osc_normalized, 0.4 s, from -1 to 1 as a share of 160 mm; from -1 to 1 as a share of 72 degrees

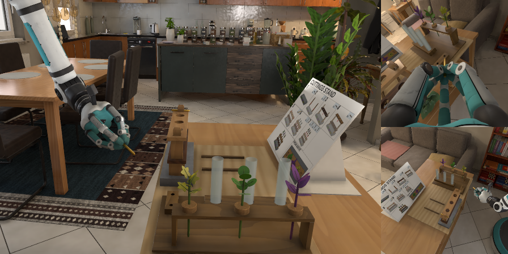R 669 118 163, 70 -57 -42, -50 3 -87, 2, tips 0 -9 145, 9 -3 145, 5 8 146, -5 7 145, -8 -2 146. Base. Camera 860 -669 475, -1 95 -32, 100 2 2

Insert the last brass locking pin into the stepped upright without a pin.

[0.028, 0.168, 0.018, -0.189, -0.039, 0.261, 1.00, 0.000, -0.006, 0.007, 0.007, -0.001, 0.007, 0.007, 0.007, 0.013, -0.006, 0.012, 0.012, -0.006, 0.001, 0.013, 0.000, 0.000, 0.000]
